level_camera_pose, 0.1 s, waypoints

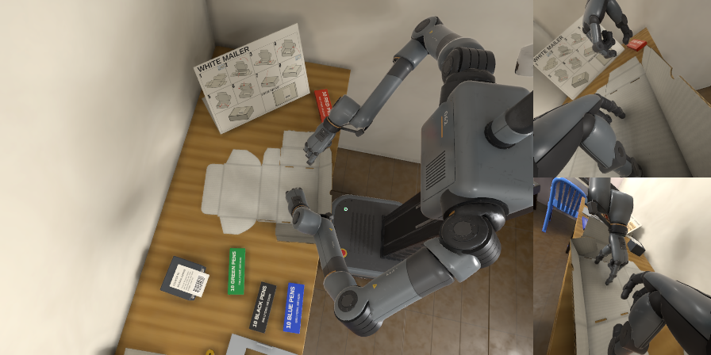R 175 1213 510, -6 100 -6, -74 -9 -67, 27, tips 17 16 108, 27 76 108, 6 44 75, -13 40 67. L 107 1291 345, 0 100 1, 23 1 -97, 55, tips 17 4 124, 28 -93 126, 6 -44 70, -13 -41 62. Base. Camera 1309, -1 94 33, 100 1 0
R544803377494600494426491433027t500500500i500500500m500500500r500500500 L527823336500600501523501403055t500500500i500500500m500500500r500500500 B500500500

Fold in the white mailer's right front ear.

R557807382493600496415491447027i499500500r500500499 L528827335500600500523500403058i501497499m500500501r500500502
